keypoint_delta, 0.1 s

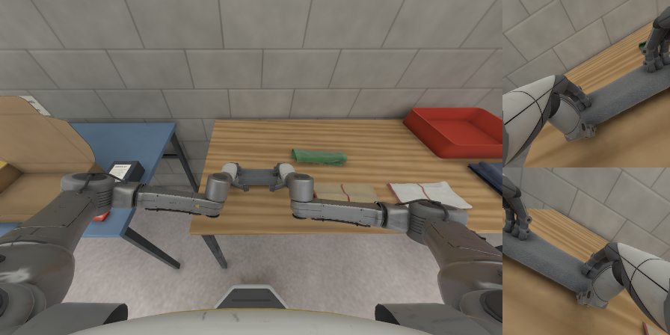R 118 618 468, -14 96 25, 1 -25 97, 36, tips 14 25 134, 25 77 135, 6 77 135, -11 77 131. L -62 619 471, 15 96 25, -1 26 -97, 36, tips 14 -25 134, 25 -77 136, 7 -78 135, -11 -78 131. Base. Head 0 49. Camera 644, 0 75 66, 100 0 0

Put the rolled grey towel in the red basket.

R500502501500499509501501497t500503500i500496500m500496500r500495500 L500503501501499509500501496t500497500i500506500m500504500r500505500 B500500500
